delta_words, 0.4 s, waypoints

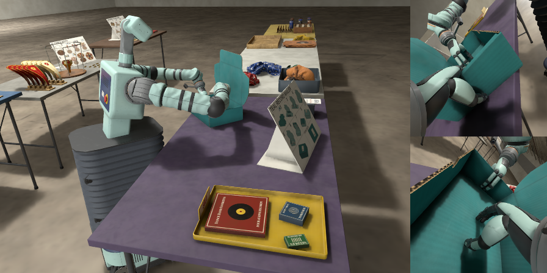R 29 683 1705, 0 100 1, -14 -1 99, 50, tips 12 9 104, 17 70 106, 3 74 105. L -47 679 1864, 7 99 -11, -46 13 88, 6, tips 12 -30 104, 17 -49 105, 3 -49 105. Base. Camera 698, -3 43 90, 100 6 0

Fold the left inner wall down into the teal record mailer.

R down 9 near 2 tipnear 1 open 6t500496500i500503500m500499500 L down 14 tipaway 0 close 6t501492497i500504499m500502499 B500500500
